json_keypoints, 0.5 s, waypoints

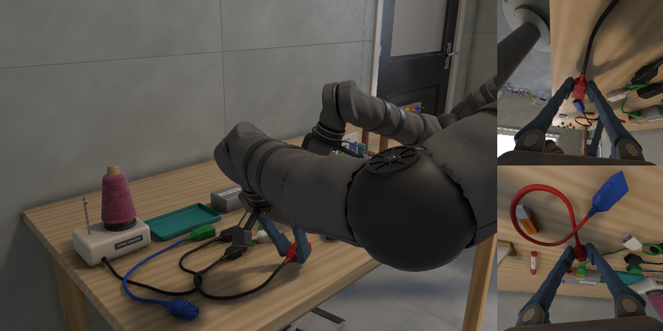R 575 -107 821, 33 -6 -94, 1 100 -6, 23. L 521 117 808, -16 -45 -88, 96 -29 -2, 26. Camera 291 784 1218, 41 -85 -32, -90 -43 -2
{"right": {"points": [534.8, -99.7, 933.5, 574.4, -128.6, 821.8, 574.9, -85.3, 819.2]}, "left": {"points": [539.4, 171.2, 912.9, 542.7, 110.0, 807.1, 498.6, 123.5, 808.0]}}

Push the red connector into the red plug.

{"right": {"points": [530.0, -81.5, 945.3, 562.6, -80.8, 829.4, 555.0, -62.3, 829.0]}, "left": {"points": [545.7, 184.8, 928.1, 536.5, 125.3, 823.8, 516.8, 130.0, 824.8]}}
